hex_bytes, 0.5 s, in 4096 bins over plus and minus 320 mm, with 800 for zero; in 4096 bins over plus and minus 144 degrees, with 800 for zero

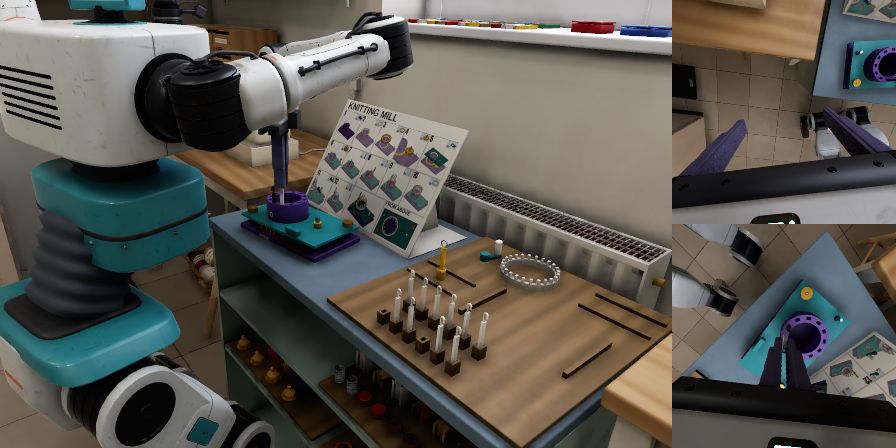R -117 375 1061, 0 100 0, 24 0 97, 7. L -388 229 1255, 0 100 0, 79 0 -61, 128. Base. Camera 1236, 1 41 91, 100 -1 0

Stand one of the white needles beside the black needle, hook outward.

8018008BB800800800FF3800800800800800800000800800800
